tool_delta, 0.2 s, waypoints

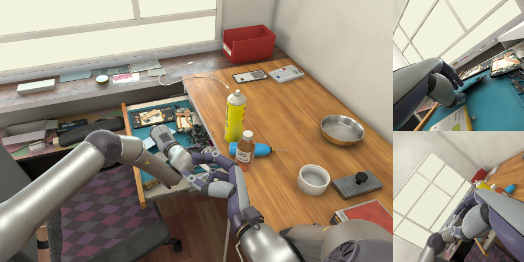R -13 476 407, -89 0 46, 46 -1 89, 30, tips 16 28 136, 25 75 138, 5 75 138, -11 31 88. L -156 797 830, -31 77 55, 46 63 -63, 17, tips 17 -34 136, 24 -67 138, 5 -67 138, -11 -31 87. Camera 825, -1 67 74, 100 1 0

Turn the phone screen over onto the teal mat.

R500500500500500500499t500500500i500500500m500500500r500500500 L501505497500500500505t500505501i500500500m500500500r500500501
